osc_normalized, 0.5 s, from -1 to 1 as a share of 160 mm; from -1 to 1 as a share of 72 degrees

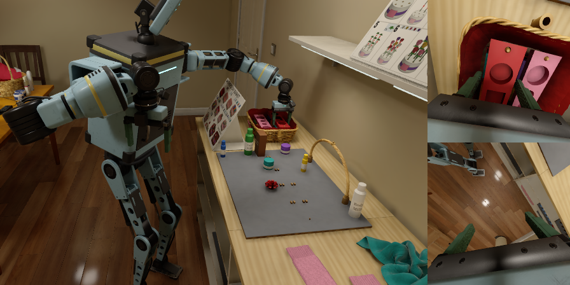R 297 -364 1140, 0 0 -100, 99 17 0, 110. L 478 587 903, 0 0 -100, -85 -53 0, 72. Base. Camera 831 -1059 1576, -37 82 -44, 90 43 3

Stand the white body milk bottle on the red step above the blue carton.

[0.000, 0.000, 0.000, 0.000, 0.000, 0.000, -1.00, 0.003, -0.005, 0.208, 0.000, 0.001, -0.007, -0.32, 0.000, 0.000, 0.000]
